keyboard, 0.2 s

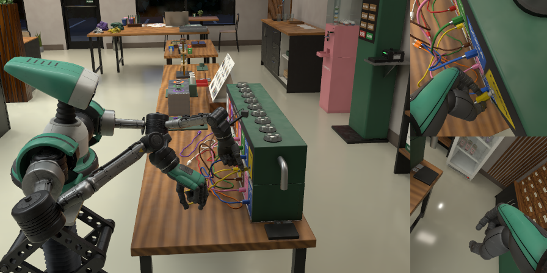R -43 612 1054, 1 100 0, 99 -1 -13, 14, tips 15 27 124, 15 67 125, 7 43 74, -10 40 66, -21 39 59. L 125 677 1431, 42 78 -47, 5 -54 -84, 4, tips 14 -33 124, 16 -58 125, 6 -45 62, -10 -43 56, -22 -42 51. Base. Camera 875, -1 36 93, 100 2 0

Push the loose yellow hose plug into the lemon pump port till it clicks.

L> r4 w2 q1 l2 x4 thumb 0 -1 0
